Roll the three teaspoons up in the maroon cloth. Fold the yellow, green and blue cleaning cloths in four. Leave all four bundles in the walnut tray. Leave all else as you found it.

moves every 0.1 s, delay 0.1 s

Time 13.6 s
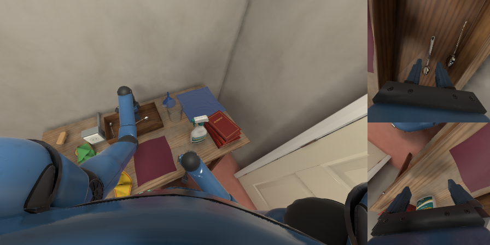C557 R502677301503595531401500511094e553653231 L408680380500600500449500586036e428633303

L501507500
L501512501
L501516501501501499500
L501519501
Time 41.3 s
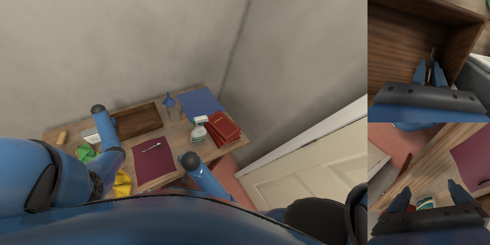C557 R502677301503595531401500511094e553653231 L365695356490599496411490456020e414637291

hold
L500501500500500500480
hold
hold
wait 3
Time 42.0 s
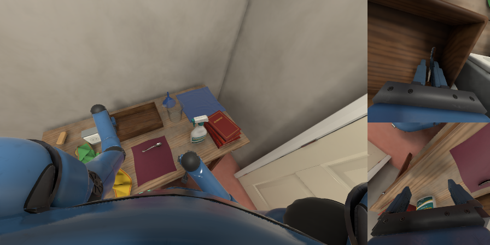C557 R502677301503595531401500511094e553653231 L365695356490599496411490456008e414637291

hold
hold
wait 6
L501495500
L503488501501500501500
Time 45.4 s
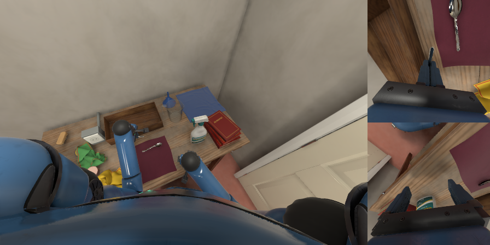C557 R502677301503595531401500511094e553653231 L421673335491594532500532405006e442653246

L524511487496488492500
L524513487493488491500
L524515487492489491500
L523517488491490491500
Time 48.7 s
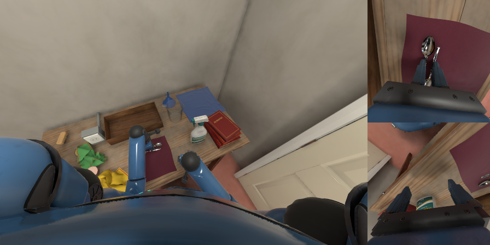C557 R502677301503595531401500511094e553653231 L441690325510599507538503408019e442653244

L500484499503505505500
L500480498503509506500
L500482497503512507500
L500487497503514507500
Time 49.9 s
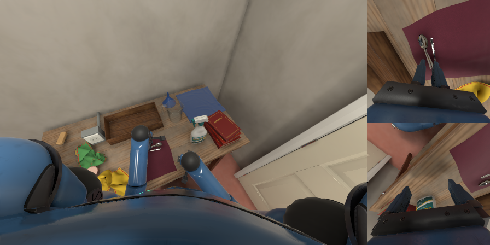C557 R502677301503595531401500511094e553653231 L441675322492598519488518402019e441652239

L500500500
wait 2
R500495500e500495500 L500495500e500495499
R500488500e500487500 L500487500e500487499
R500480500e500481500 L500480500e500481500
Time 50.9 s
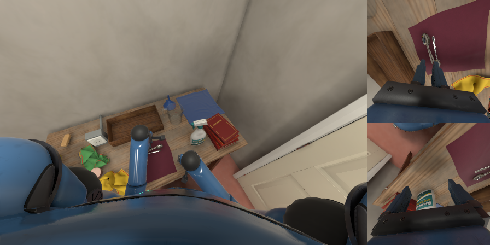C557 R502676301503595531401500511094e552653231 L441674322492598519489518402019e441652240

R500481500e501480500 L500481500e500480499
R500485500e502480498 L500485500e500480496
R500493499e502486498 L500493500e500486496
hold
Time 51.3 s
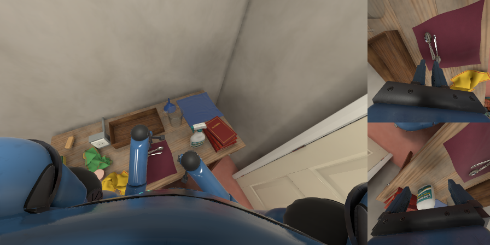C557 R502677301503595531401500511094e552653231 L441674322492598519489518402019e441652240

hold
L500499500
hold
hold
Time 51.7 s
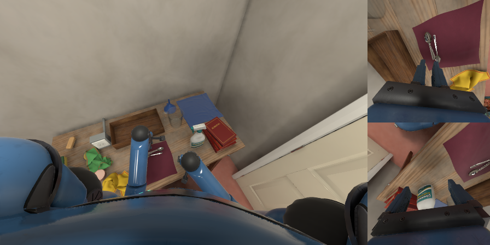C557 R502678300503595531401500511094e553653231 L441675322492598519489518402019e441652239

R500499500 B500501506
B499502518
B499503531
B499505544
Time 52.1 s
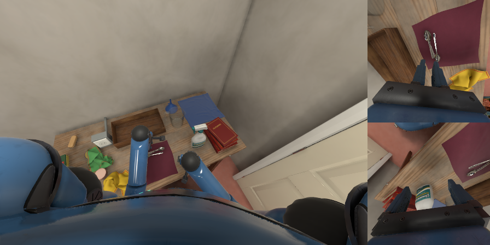C557 R502678300503595531401499511094e552653232 L441675322492598519489518402019e440652238

B498507555
L499500500 B498507563
B498507568
B497508571
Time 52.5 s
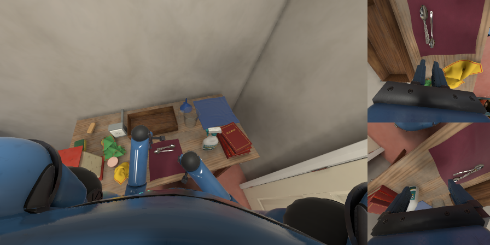C557 R502678300503595531401500511094e553653231 L441675322492598519489518402019e441652239

B497508570
B498507566
B498506560
B498506550
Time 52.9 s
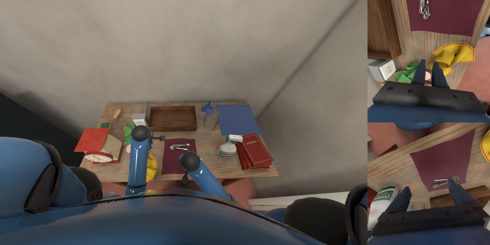C557 R502677301503595531401500511094e553653231 L442675322492598519489518402019e441652239

B499505538
B499503525
B499501511
hold
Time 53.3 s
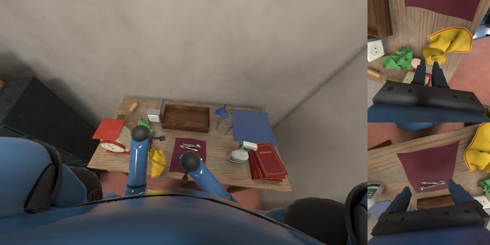C557 R502678300503595531401500511094e553653231 L442675322492598519489518402019e441652239

hold
hold
hold
hold
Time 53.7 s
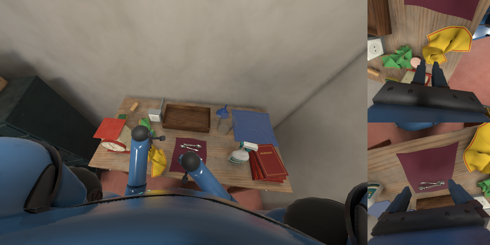C557 R502677301503595531401500511094e552653231 L441675322492598519489518402019e440652239

hold
hold
hold
R502500501500498500460 L502500501500503500512
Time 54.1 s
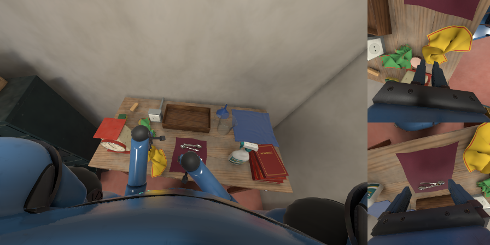C557 R502677301503595531401500511094e553653231 L441675322492598519489518402019e441652239

R503501503499496499460 L503501502499506501500
R505502507499494498460 L506502505499511501500
R507502510499491498460 L508504507499515501500
R508503510498490498460 L509504507499517502500
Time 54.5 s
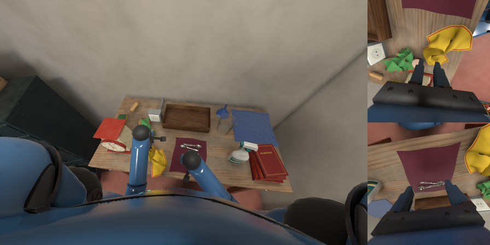C557 R504678303503595530400502504066e552653231 L443676324493598519476517404031e441653241

R509503510498490498473 L510503507498518502500
R509503510498489497500 L510503507498518501500
R509503510499489497500 L510504507499518501500
R509503510499490498500 L509504508499517502500
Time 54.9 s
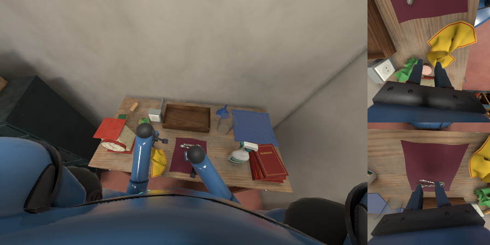C557 R507680307501596527401505487032e551653232 L448678327496598518450513414031e441653244

R509502509498490497500 L509503507498517502500
R508502510498490497500 L509503507498518501500
R508503510498490498500 L510504507499518501500
R509503510499490498500 L510504507499517501500
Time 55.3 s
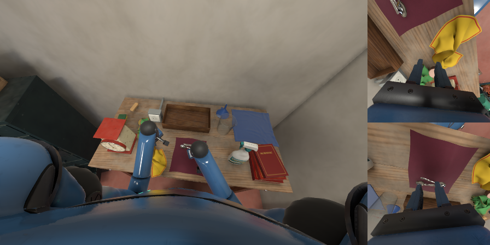C557 R511681312501597525405508471032e549653234 L452680331498599516428510431031e442653249

R509502510499489497500 L509503507499517502500
R509503510498489497500 L509503507498518502500
R509503510498490497500 L509504507498518501500
R509503510499490497500 L509504507499517501500
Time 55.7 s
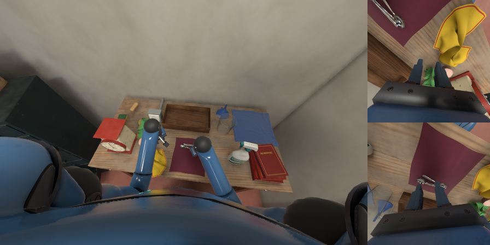C557 R515682316501597522411511455032e548653236 L456681334500599514412506453031e442653253

R509503510499490498500 L509503507499517502500
R509502510498490498500 L510503507498518502500
R509502509498490497500 L510504507498518501500
R509503509498490497500 L509504507499517501500
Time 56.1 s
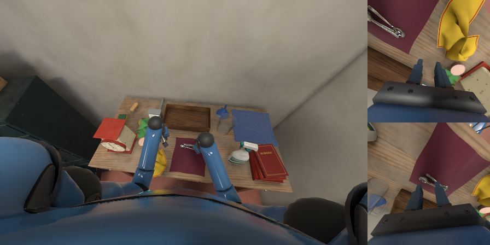C557 R519684320501598520419512443032e547653239 L460683337500599512403503475031e443652256

R508503510499489498500 L509503507499517502500
R508503510499490498500 L509503507499518502500
R508504509498491498500 L508505506499518501500
R506506509498491498500 L508507505499517501500
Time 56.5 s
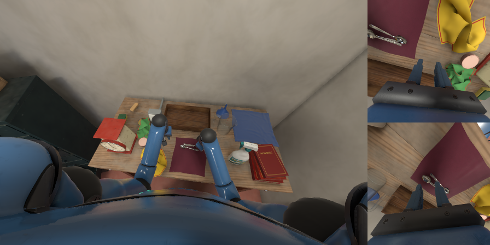C557 R523685325501598518429514431032e546652242 L464685340501600510400500503031e445652260

R505507508498492499500 L508508505499517501500
R504508507498493499500 L507508505499518501500
R503509507499493499500 L507509504499518501500
R503509507499493500500 L508509504500518501500
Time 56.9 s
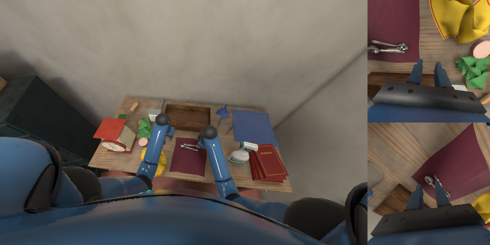C557 R525689329501599515440512421032e545652246 L468689342502600507406499533031e446651264

R503510507498493500500 L508509504500518500500
R503510507498493499500 L507509504499517500500
R503509508498493499500 L507510504499517501500
R503509508498493500500 L507509504500518501500
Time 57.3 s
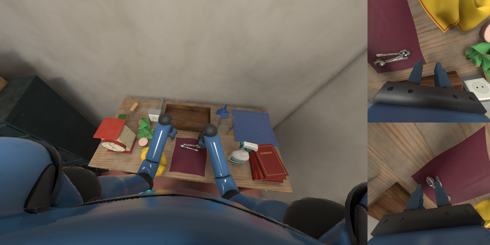C557 R526693332500599512448511415032e545652249 L471693344502600506416499555031e447651266

R503509507498494500500 L507509505500518501500
R504509507499494500500 L507509504499517501500
R504509507499493499500 L507509504499517500500
R503509506498493499500 L507509504500518500500
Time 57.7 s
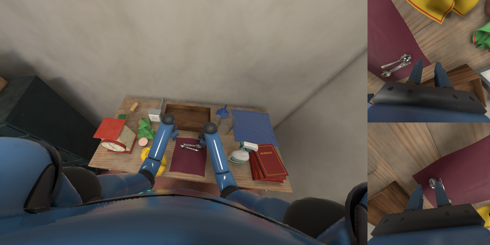C557 R528698336499600509458508409032e545651253 L474698346502600504437498578031e449650269

R503509507498493500500 L507509504500518501500
R503509508498493500500 L507510504499517501500
R503510507498493499500 L507510504499517501500
R503509507498493499500 L507509504500518501500
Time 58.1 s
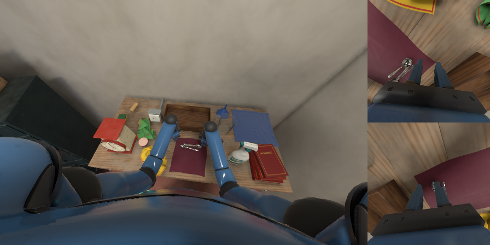C557 R529702339499600505469505405032e544650258 L478702348502600502461499592031e450649272

R504509507498494500500 L507509504500518501500
R504509507499494500500 L507509504499517500500
R503509507499493500500 L508509505499517500500
R503509507498493500500 L507509504500518501500
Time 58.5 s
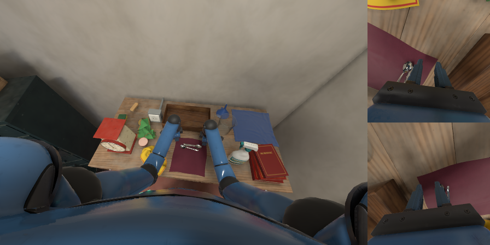C557 R531707342500600503479502402032e544648262 L481707350501600501487499599031e452648275

R503509507498493500500 L507509504500517501500
R502507505499495499500 L505506503500512500500
R501503503500497499500 L503503502500507500500
R500501501500499500500 L501501500500504500500
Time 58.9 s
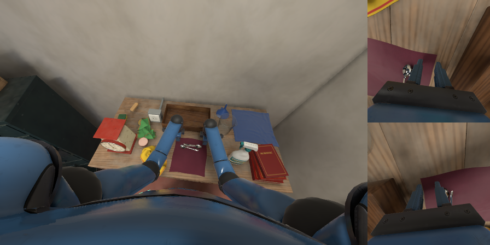C557 R532710345500600500487500401032e544647265 L483710352500600500508500600031e453647277

hold
hold
L500500500
hold
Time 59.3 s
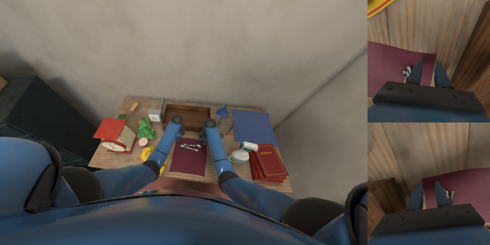C557 R532710345500600500488500401032e544647266 L483710352500600500512500599031e454647278

R500501500 L500501500
R500503500 L500503500
R500506500 L500506500
R500508500 L499508500
